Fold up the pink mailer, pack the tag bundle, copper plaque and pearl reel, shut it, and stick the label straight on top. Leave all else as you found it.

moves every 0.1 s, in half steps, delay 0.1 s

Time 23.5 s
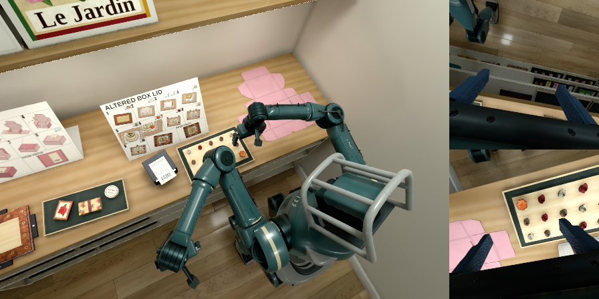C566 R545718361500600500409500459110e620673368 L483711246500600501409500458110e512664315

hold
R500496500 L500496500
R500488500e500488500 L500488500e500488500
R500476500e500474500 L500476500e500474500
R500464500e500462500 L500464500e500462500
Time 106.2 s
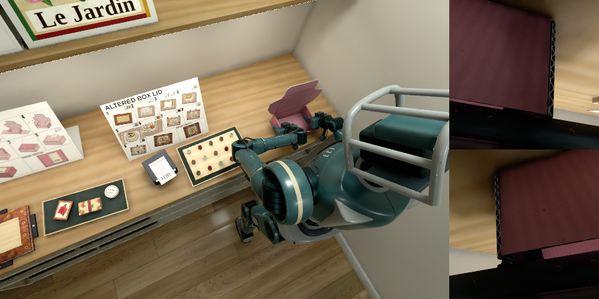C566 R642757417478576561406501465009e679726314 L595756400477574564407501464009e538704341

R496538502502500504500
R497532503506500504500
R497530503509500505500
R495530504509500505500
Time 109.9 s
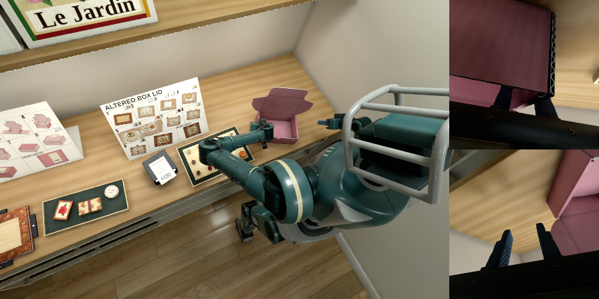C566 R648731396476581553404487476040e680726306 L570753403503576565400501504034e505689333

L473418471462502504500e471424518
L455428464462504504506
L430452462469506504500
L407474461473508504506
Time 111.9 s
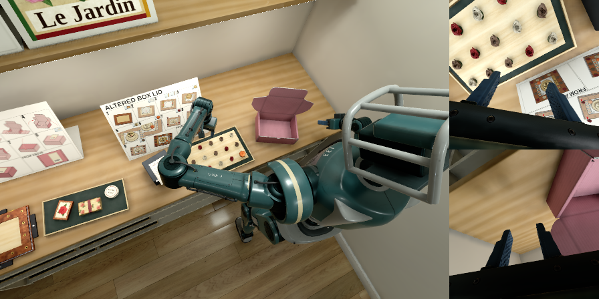C566 R648731396476581553404487476040e680726306 L498731373501600500404501528077e478659303

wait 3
B500501500
B499503501
B499507502
L499500498 B499511503
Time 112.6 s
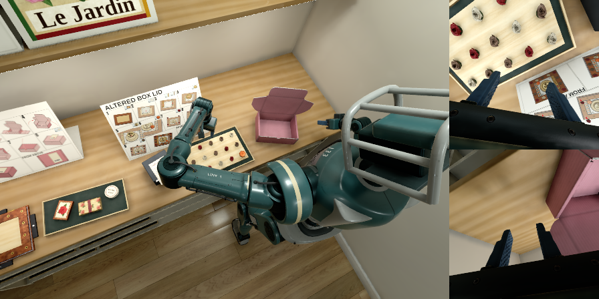C566 R648731396475581553404487476040e680726306 L497731373501600500404501528077e477659303

B499514504
B498517506
B498521507
B497524507
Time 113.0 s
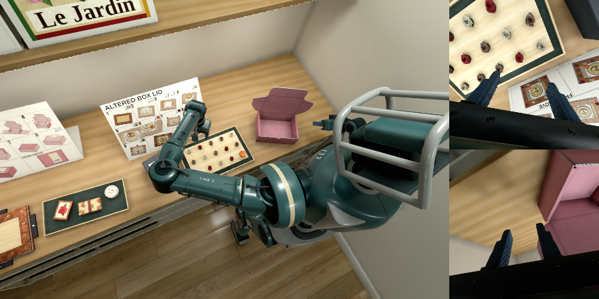C566 R640731395475581553404487475040e674726305 L490731369500600500404501526077e472659300

B497527508
B497529509
B497532509
B497534510
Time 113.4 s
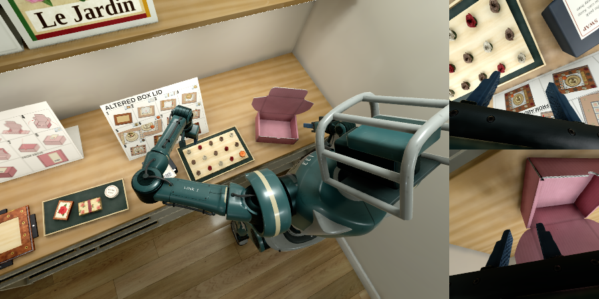C566 R627731391473581552405487472040e664726302 L477731362501600500403501524077e461659292

B496536511
B496537512
B496539511
B496540512
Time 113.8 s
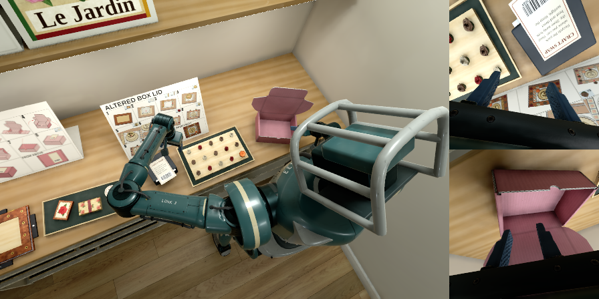C566 R609731386472581551406487469040e649726299 L461731352501600500402501521077e447659283

B495540512
B495540512
B496540512
B496540512
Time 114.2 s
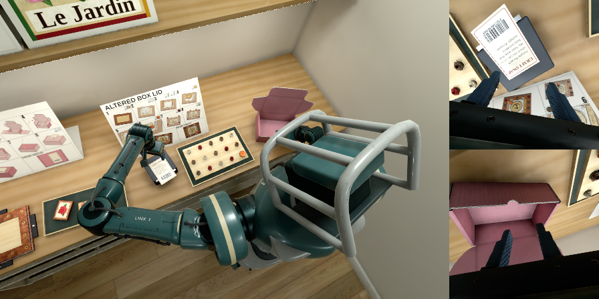C566 R590731380470581550407487466040e633726294 L443731341501600500402501518077e432659271

B496540512
B496539512
B496537512
R500500500 B496535511
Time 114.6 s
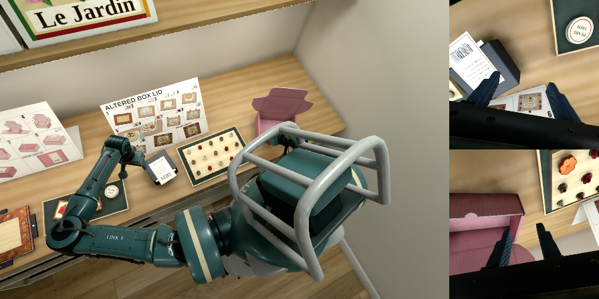C566 R571731373468581549408487463040e617726289 L425731329501600500401501514077e417659259

B496533510
B497531509
B497529508
B498527508
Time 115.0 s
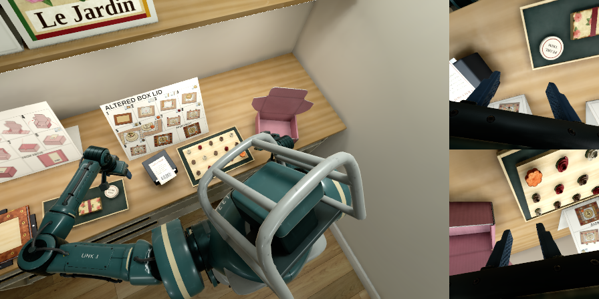C566 R556731367467581548409487460040e604726284 L412731319501600500401501511077e405659248

B498524507
B498520506
B498516505
B498513504
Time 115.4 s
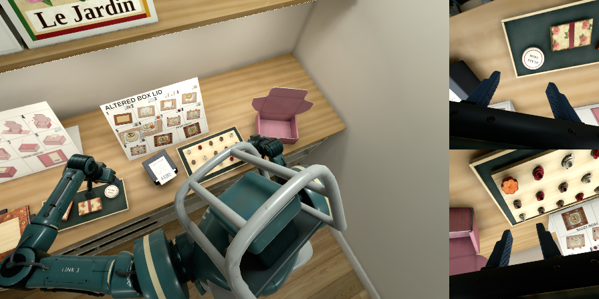C566 R545731363466581548410487459040e594726280 L402731312501600500400501509077e396659240

B499510503
B500506502
hold
hold
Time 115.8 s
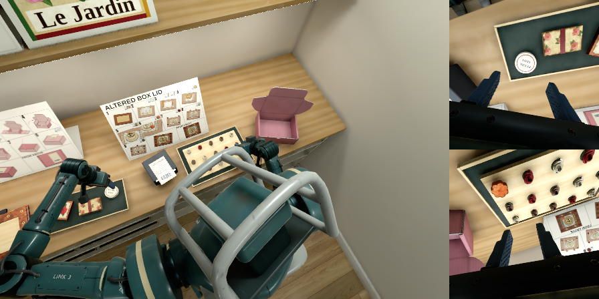C566 R541731361466581548410487458040e590726279 L398731309501600500400501509077e392659237

hold
hold
hold
L498530501500504500500
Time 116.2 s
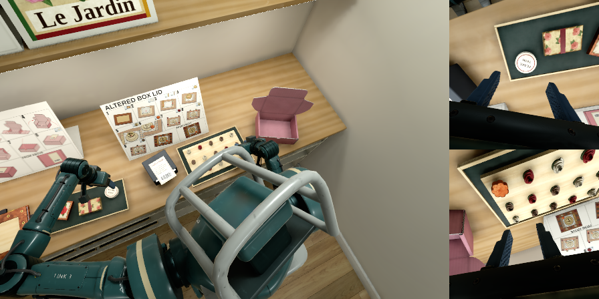C566 R541731361466581547410487458040e590726279 L398731309501600500400501509077e392659237

L498558501500508500500
L496574500500510500500
L495572503501510502500
L496570500501510502500
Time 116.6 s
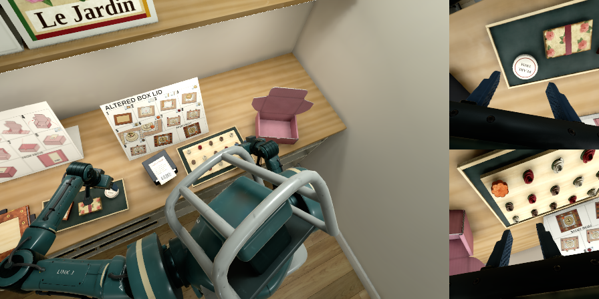C566 R541731361466581547410487458040e590726279 L398743309501600500401501514077e393662239

L497564499501508502500
L497554499
L498540501500502500500
L501532502
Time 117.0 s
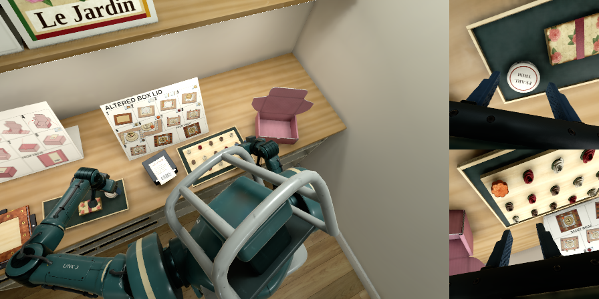C566 R541731361466581547410487458040e590726279 L397755309500600500402500518077e394667242

L500528500
L500518500
hold
hold
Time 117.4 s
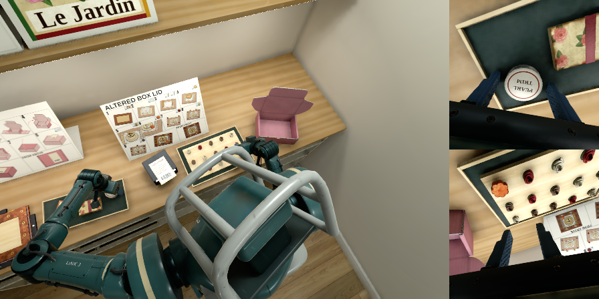C566 R541731361466581547410487458040e590726279 L397760310500600500402500519077e395670243

hold
hold
hold
L500498500
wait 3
L500500500500500500472
hold
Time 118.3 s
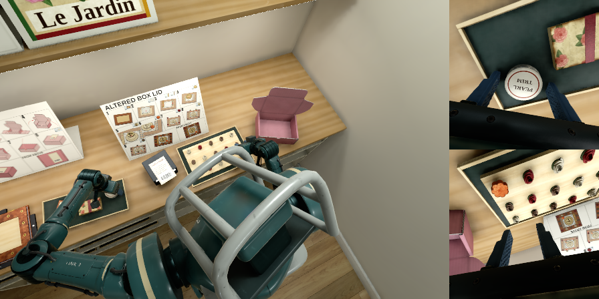C566 R541731361466581547410487458040e590726279 L397760310500600500402500519077e395670243

hold
hold
hold
hold
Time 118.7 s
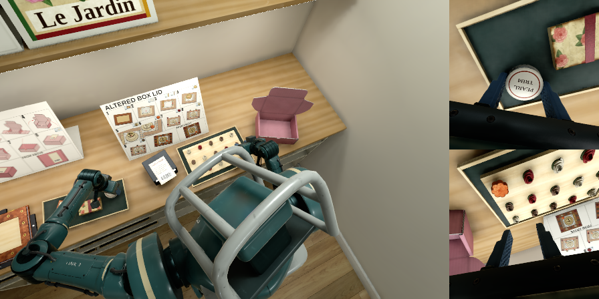C566 R541731361466581547410487458040e590726279 L397760310500600500402500519055e395670243

L497482499500504500500
L494448496500510500492e492470482
L487434491500518500500
L482454484500528500500
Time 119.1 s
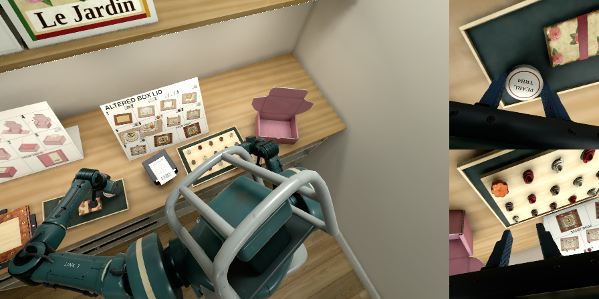C566 R541731361466581547410487458040e590726279 L397755309500600500402500522055e394667242

L478478481499534498500
L478490481500536500500
L476494480500536500500
L477496480500536500500
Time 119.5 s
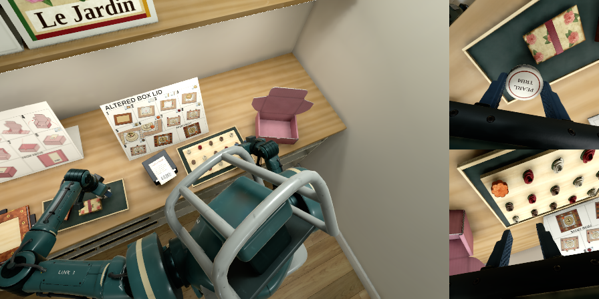C566 R541731361466581547410487458040e590726279 L392748306500600500410500543055e393663237

L476494480500536500500
L476494480500536500500
L476494480498536501500
L477496480498536501500
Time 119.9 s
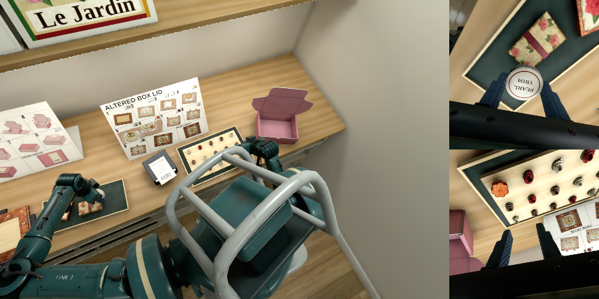C566 R541731361466581547410487458040e590726279 L388747302500600500424500565055e393662233

L478496481500536500500
L476496480500536500500
L480496485500530500500
hold
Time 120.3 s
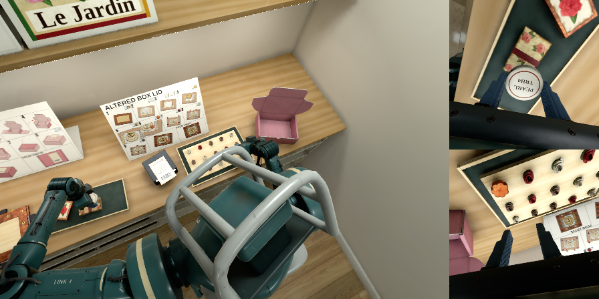C566 R541731361466581547410487458040e590726279 L383746297500600500444500583055e393661230

hold
hold
L491510491500514500500
L483522483500528500500
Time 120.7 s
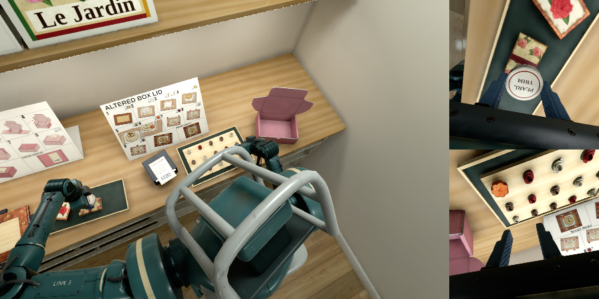C566 R541731361466581547410487458040e590726279 L381746297500600500450500586055e393661229

L480534481500530500500
L486538484500524500500
L492536493500514500500e500506513
L497532497
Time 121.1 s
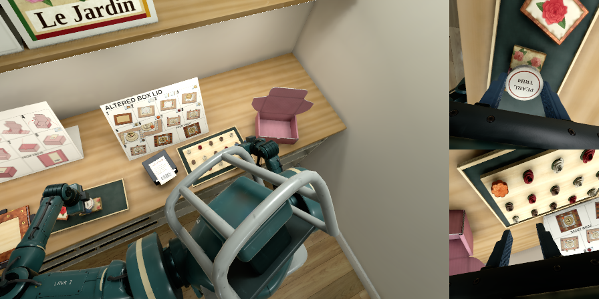C566 R541731361466581547410487458040e590726279 L378752293500600500467500594055e393662229

L498518501
hold
hold
hold
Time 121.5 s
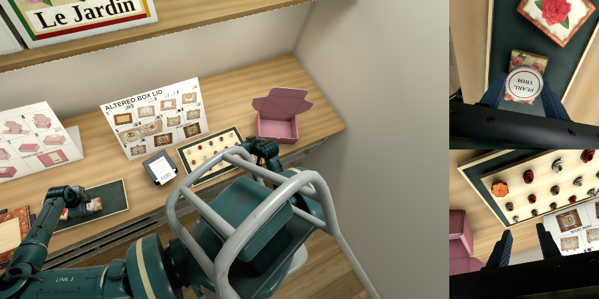C566 R541731361466581547410487458040e590726279 L378756293500600500469500595055e393663230

L500502500500500500519
hold
hold
hold
hold
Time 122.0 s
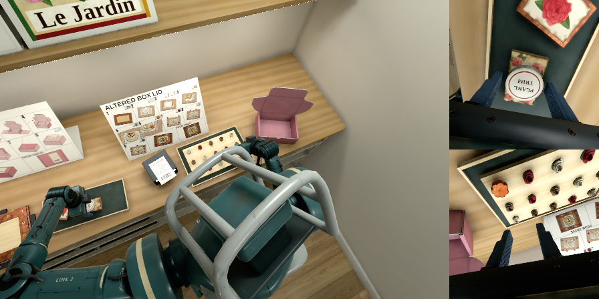C566 R541731361466581547410487458040e590726279 L378757293500600500469500595074e393663230

hold
L500506500
L500518500
L500522500500500500475
L500514500
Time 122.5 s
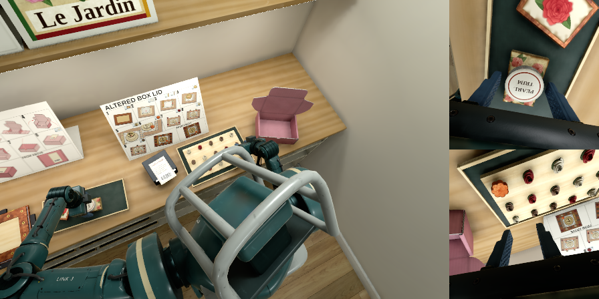C566 R541731361466581547410487458040e590726279 L378758293500600500469500595074e393664231

hold
hold
hold
hold
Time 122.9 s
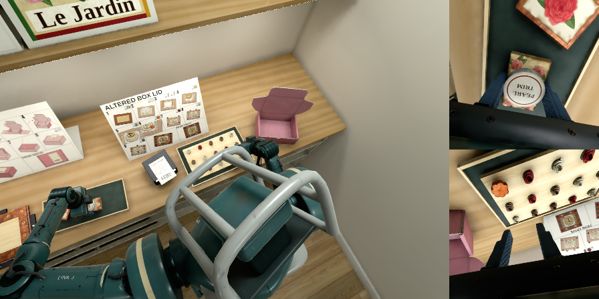C566 R541731361466581547410487458040e590726279 L378760293500600500469500595056e393665232

L498480501500498500500
L493446499500492500490
L486434498500482500500
L479452497500472500500
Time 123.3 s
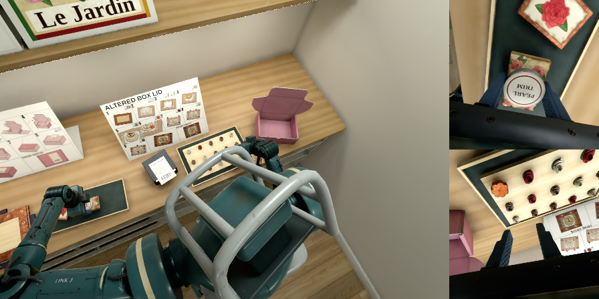C566 R541731361466581547410487458040e590726279 L377753293500600500465500594055e393663230

L474476497500466500500
L471488496499464498500
L471492496500464500500
L474494497500464500500
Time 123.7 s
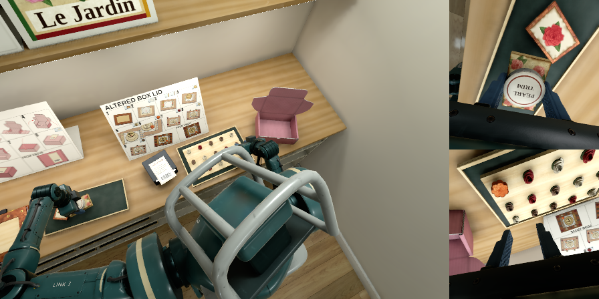C566 R541731361466581547410487458040e590726279 L371748292500600500443500582055e393661228

L473494495500464500500
L471494496500464500500
L479496497500472500500
L490498498500486500500
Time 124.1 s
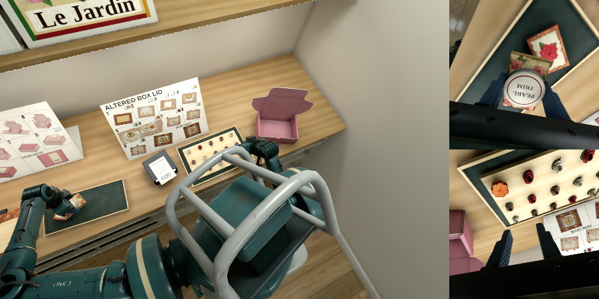C566 R541731361466581547410487458040e590726279 L366747291500600500424500565055e393661228

hold
hold
hold
L488502499500486500500
L479506497500470500500
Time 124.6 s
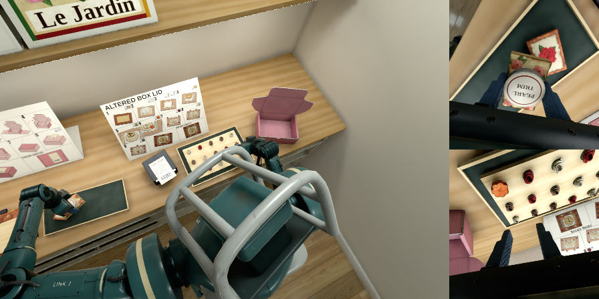C566 R541731361466581547410487458040e590726279 L365747291500600500422500563055e393661228

L474508497500464500500
L471508496500464500500
L471506496500464500500e500500513
L473508495501464502500e498500514
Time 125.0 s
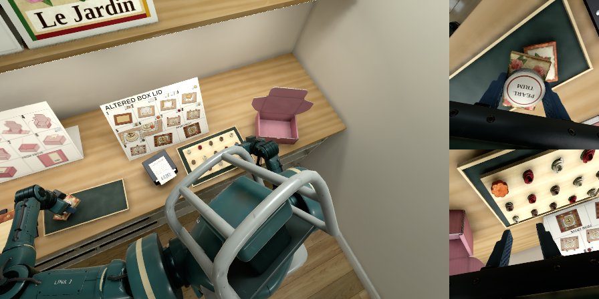C566 R541731361466581547410487458040e590726279 L360748290500600500410500543055e393662230

L474506497501464502500
L474510497500466500500
L476518496500470500500
L480528496500474500500
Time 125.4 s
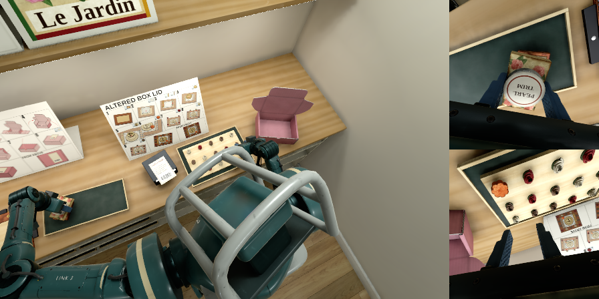C566 R541731361466581547410487458040e590726279 L354750289500600500402500518055e393663233

L488530499500484500500
L496528500
L500516500
hold
